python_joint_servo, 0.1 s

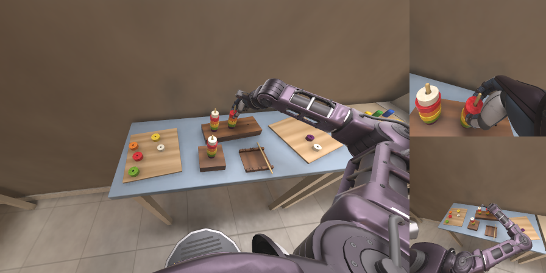R joints 76 66 -73 110 59 -62 75, 546 -235 982, 12 35 -93, 95 -32 0, 31, tips 13 16 104, 20 60 105, 5 61 105, -9 35 51, -18 33 46. Torso joints 640. Base. Camera 127 -19 1358, 64 -13 -76, -20 -98 0
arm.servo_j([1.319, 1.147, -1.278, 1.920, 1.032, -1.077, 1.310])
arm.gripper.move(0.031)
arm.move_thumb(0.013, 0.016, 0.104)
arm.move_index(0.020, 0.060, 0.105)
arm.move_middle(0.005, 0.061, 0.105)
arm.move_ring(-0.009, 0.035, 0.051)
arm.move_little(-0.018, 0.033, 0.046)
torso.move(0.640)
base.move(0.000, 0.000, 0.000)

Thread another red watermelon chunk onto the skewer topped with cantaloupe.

arm.servo_j([1.314, 1.146, -1.279, 1.921, 1.027, -1.075, 1.314])
arm.gripper.move(0.016)
arm.move_thumb(0.013, 0.022, 0.104)
arm.move_index(0.020, 0.057, 0.105)
arm.move_middle(0.005, 0.058, 0.105)
arm.move_little(-0.018, 0.034, 0.046)
